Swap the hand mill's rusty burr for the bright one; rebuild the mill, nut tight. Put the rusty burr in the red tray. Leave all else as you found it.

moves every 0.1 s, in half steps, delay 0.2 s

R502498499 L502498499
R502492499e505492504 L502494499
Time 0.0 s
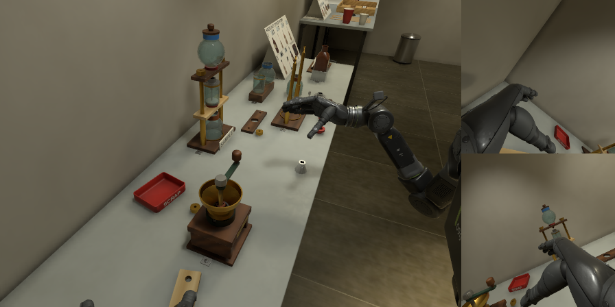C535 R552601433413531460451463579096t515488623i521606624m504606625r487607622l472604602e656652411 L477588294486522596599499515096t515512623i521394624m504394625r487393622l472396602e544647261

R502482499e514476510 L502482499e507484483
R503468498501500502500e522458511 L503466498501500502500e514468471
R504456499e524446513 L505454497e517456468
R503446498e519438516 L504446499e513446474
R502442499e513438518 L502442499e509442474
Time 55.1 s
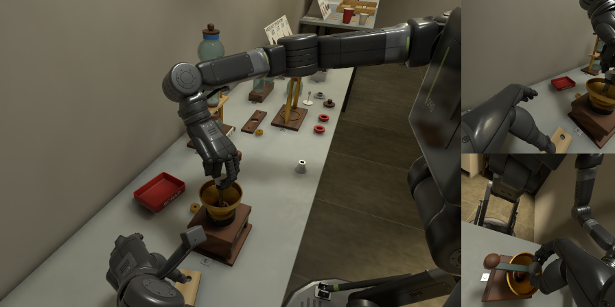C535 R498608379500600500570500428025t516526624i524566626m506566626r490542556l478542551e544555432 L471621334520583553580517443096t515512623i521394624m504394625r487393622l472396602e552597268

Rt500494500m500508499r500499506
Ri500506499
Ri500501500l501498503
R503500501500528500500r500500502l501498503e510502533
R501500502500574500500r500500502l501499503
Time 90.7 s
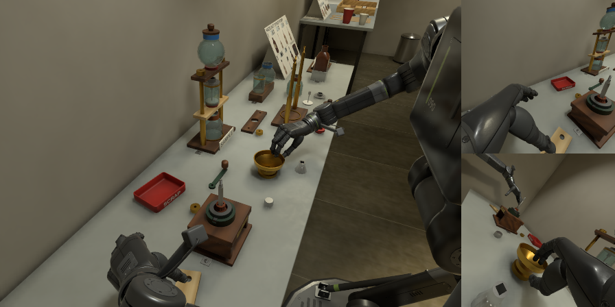C535 R547647456449581471430441460028t515525624i524568625m506568625r490541564l479540558e652583479 L471621334520583553580517443096t515512623i521394624m504394625r487393622l472396602e552597268

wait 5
R497500499
hold
R500500500
hold
hold
R503486501
R506472503
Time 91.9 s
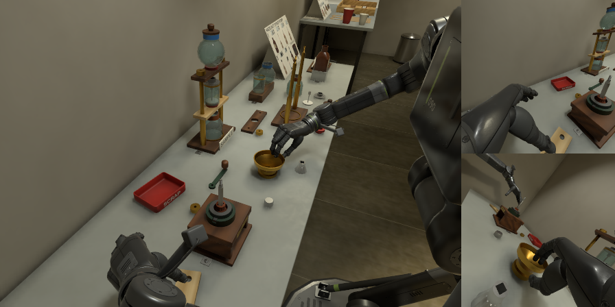C535 R547647456449581471430441460028t515525624i524568625m506568625r490541566l478539559e652583479 L471621334520583553580517443096t515512623i521394624m504394625r487393622l472396602e552597268

R510458506
R513452507
R510456506
R507464505
R504478503
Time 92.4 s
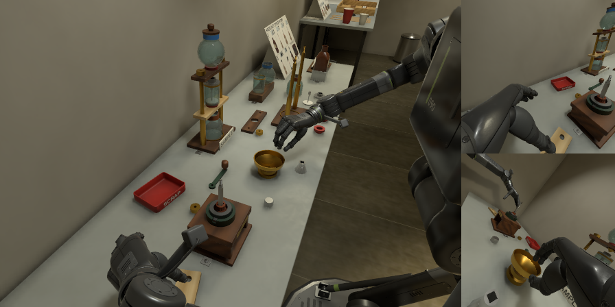C535 R549639457449581471430441460028t515525624i524568625m506568625r490541566l478539559e655576482 L471621334520583553580517443096t515512623i521394624m504394625r487393622l472396602e552597268

hold
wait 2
Rt500500501i500501501
Rt500494502i499509502m499493496
Rt500481502i497522502m499482482
Rt500470500i494530499m499475462
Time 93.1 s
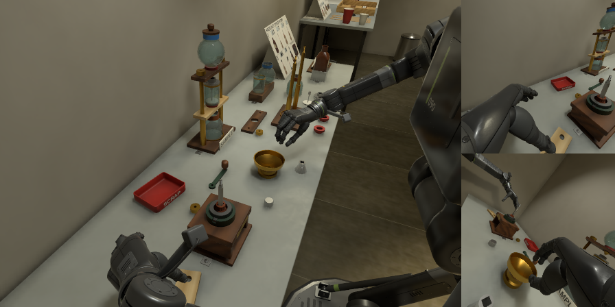C535 R550635458449581471430441460029t515525624i524569626m506568625r490541566l478539559e656572483 L471621334520583553580517443096t515512623i521394624m504394625r487393622l472396602e552597268

Rt500470497i493527496m500483461
Ri496516496m500496472
Ri497506498m501500487
Rm501501494
Ri499500500
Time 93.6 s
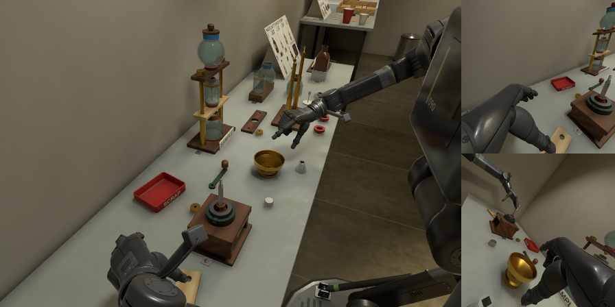C535 R550635458449581471430441460070t515490623i516605624m505544578r490541566l478539559e656572483 L471621334520583553580517443096t515512623i521394624m504394625r487393622l472396602e552597268

R495496491499502498500t500502501i500498501
R482492473496508493500
R466486452495514487500t500506501i500496501
R453480432493520483500i500496501
R444476419490524480500t501512503i500488503m500500499r500500499
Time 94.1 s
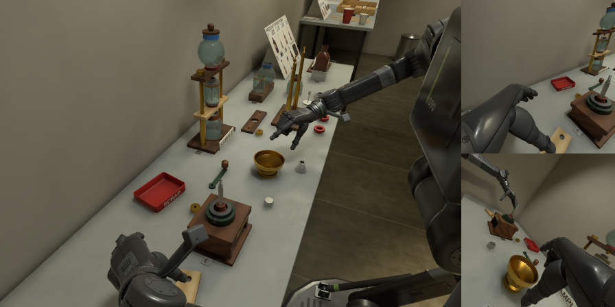C535 R547634454450582471426443464069t515490624i515604624m506544574r490541566l478539559e655572484 L471621334520583553580517443096t515512623i521394624m504394625r487393622l472396602e552597268

R444476419490526480500t501502500i500497500m500499500r500499500
R444476423490526480500t500503500i500496500e424516515
R443478421492526480500t500503499i500500499m500500501r500500501e420540499
R441478413491526478500i500495499
R439476410490526476500t500508500i500492500
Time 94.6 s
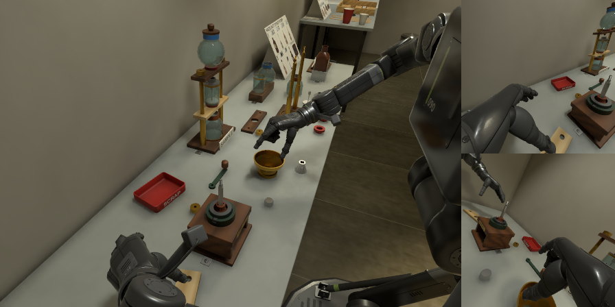C535 R533629434459587474412455486056t515498625i515595626m506543574r490540566l478539559e640572489 L471621334520583553580517443096t515512623i521394624m504394625r487393622l472396602e552597268

R440476412490526476500t500508501i500491501m500500499r500500499
R440476412491526478500t500499499i500498500m500500499r499500500
R439476412489528479500t500502499i500496499
R440478414491528478500t500507499i500492499e382560408
R440476414490528476500t500511500i500489500m500500501e380542400
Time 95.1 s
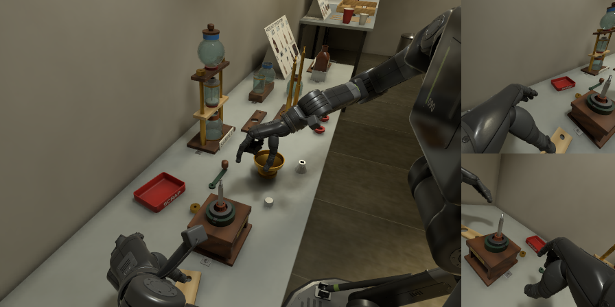C535 R518623411472592473404474512045t516505625i515586626m506544574r490540566l478539559e615593478 L471621334520583553580517443096t515512623i521394624m504394625r487393622l472396602e552597268

R442476415491528478500t500512500i500495500r501500500e387528396
R447478419492526480500t500510500i500495500
R458482436493520483500t500503500i500495500
R471484457494514488500t500502500
R485492481t500503499i500496499
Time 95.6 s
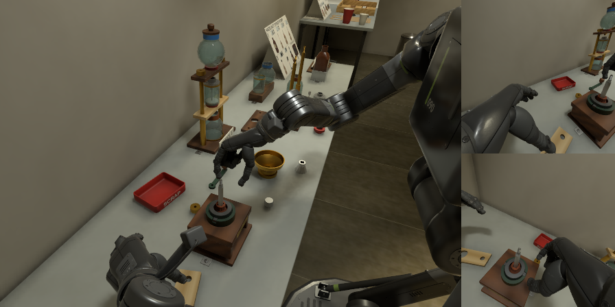C535 R503618388484594470407495536025t515520624i515575625m506544575r490540566l478539559e586603452 L471621333520583553580517443096t515512623i521394624m504394625r487393622l472396602e552597268

R497496495t501517496i502484496m500500497r500500498l501500499
Rt500501500i500499500m500500499r499500500l500500501
Rt500505500i500495500r499500500l501500500
R501498502t499493502i498508502m500500502r500500501l500500501
R501498502500502500500i499505501m500500501
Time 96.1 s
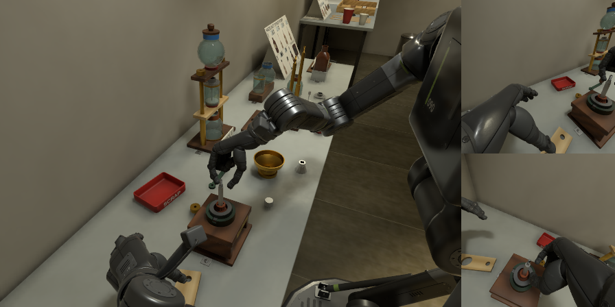C535 R500617384486594469408500540009t516529622i517563623m506544573r490540565l479539559e579603443 L471621334520583553580517443096t515512623i521394624m504394625r487393622l472396602e552597268

hold
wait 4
R504498503
hold
R502498504
hold
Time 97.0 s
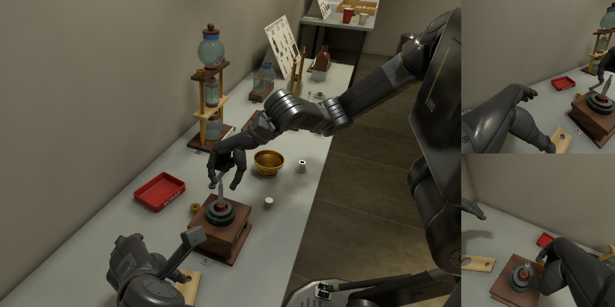C535 R500617384486594469409500541020t515523624i515571625m506544574r490540566l479539560e579603443 L471621334520583553580517443096t515512623i521394624m504394625r487393622l472396602e552597268

hold
R503498501
R501508497
R498526488
R494540480
R493544479
R496540484
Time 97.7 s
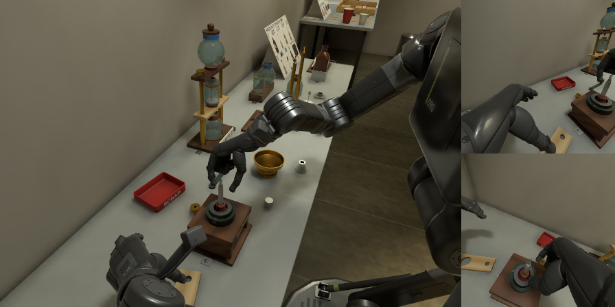C535 R500619383486594469409500541020t515523624i515571625m506544574r490540566l479539560e579604442 L471621334520583553580517443096t515512623i521394624m504394625r487393622l472396602e552597268

R498532492
R502522499
R503508501e501498506
hold
hold
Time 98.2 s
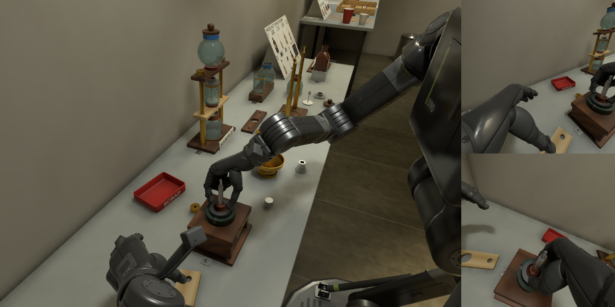C535 R498629379486594469409500541020t515523624i515571625m506544574r490540566l479539560e582606439 L471621334520583553580517443096t515512623i521394624m504394625r487393622l472396602e552597268

hold
Rt500506500i500495500
hold
Rt500506500i500495500
Rt500505500i500495500
Rt499500500i500495500
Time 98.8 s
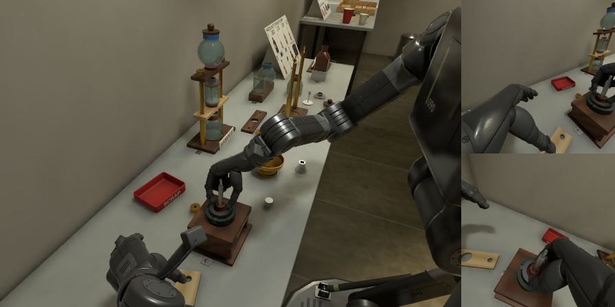C535 R498629379486594469409500541014t515526625i515568626m506544574r490540566l479539560e581606440 L471621334520583553580517443096t515512623i521394624m504394625r487393622l472396602e552597268

Ri500494500
Rt499503499i500498499
Rt500512497i501491497m500500499r500500498l500500499
Rt502521494i503484494m500500497r500500497l500500497
Rt502525492i504479492l501500497
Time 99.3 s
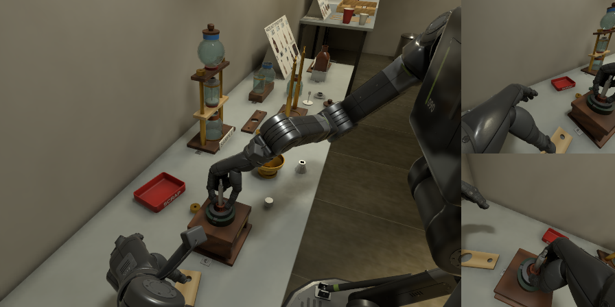C535 R498629379486594469409500541011t515527625i515562626m506544574r490540566l479539560e581606440 L471621334520583553580517443096t515512623i521394624m504394625r487393622l472396602e552597268

Rt501520494i503482494m500500497r500500497
Rt501517495i502484495m500500497r500500497l501501498
Rt501519493i502482493m500500497r500500497l501500498
Rt501513496i502489496m500500497r500500497l500500498
Rt500510497i501491497m500500497r500500497l500500498
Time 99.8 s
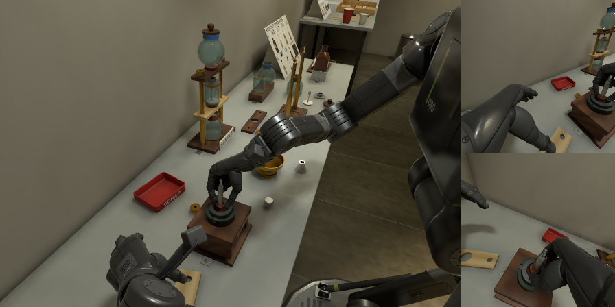C535 R499629380486594469409500541008t516530624i516562625m506544570r490540562l479540556e581606440 L471621334520583553580517443096t515512623i521394624m504394625r487393622l472396602e552597268

Rm500500497l500500498
Rm500500497r500501498l500501498
Rt501511497m500500497l500501498
hold
Rm500501498r499501499l500501499
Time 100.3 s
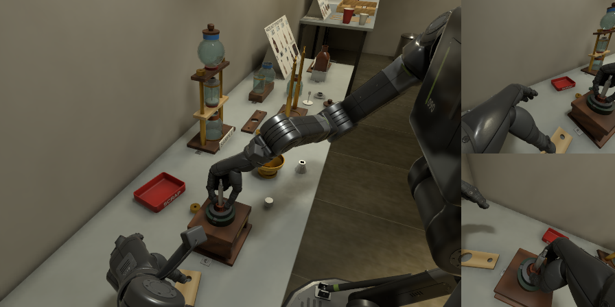C535 R498629379486594469409500541009t515529624i515562625m507544566r491540558l479540553e581606440 L471621334520583553580517443096t515512623i521394624m504394625r487393622l472396602e552597268

hold
R501492502
R501482502r500501499
R500472500
R500470500t501513497i502489497r500502499
R501476502t501516496i502486496
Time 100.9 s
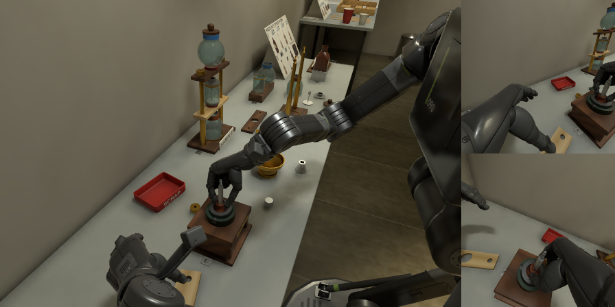C535 R498627380486594469409500541009t516529624i515562625m507545563r490542556l478542551e581606440 L471621334520583553580517443096t515512623i521394624m504394625r487393622l472396602e552597268

R501484502t502518495i503484495
R501488502t502520493i503482493
Rt503522492i503480492
Rt503523492i503479492
hold
